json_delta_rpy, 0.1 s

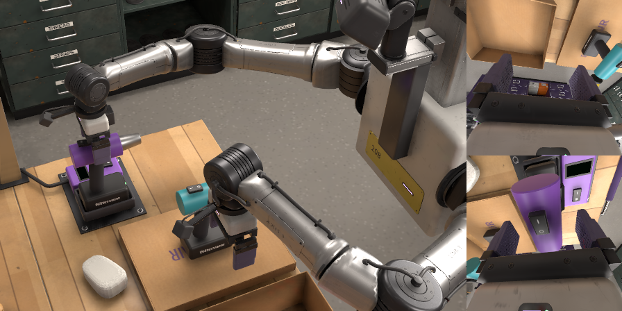R 641 -389 1086, 1 0 -100, 1 -100 0, 94. L 515 99 1224, 0 0 -100, 0 -100 0, 94. Base. Camera 856 824 2202, -31 -65 -69, -91 41 2

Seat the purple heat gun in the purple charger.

{"right": {"position": {"x": -2.1, "y": 0.9, "z": 18.9}}}
